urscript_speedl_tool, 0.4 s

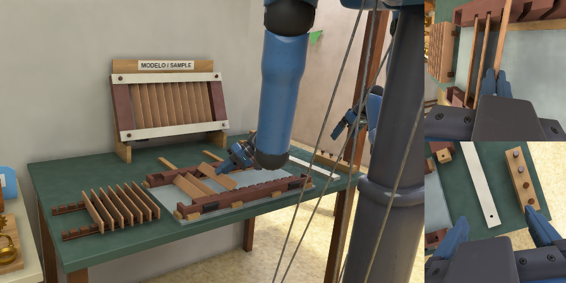R 573 377 1402, -22 85 47, 90 0 43, 94. L 53 494 1211, -74 66 -7, 59 71 38, 6. Base. Camera 558, 2 30 96, 100 -5 0

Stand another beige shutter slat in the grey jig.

speedl(in_tool([0.000, 0.000, 0.000, 0.00, 0.00, 0.00]), a=5) # right
rq_move(0) # right
speedl(in_tool([-0.023, -0.001, 0.065, 0.00, 0.00, 0.00]), a=5) # left
rq_move(255) # left
set_base([0.000, 0.000, 0.000])
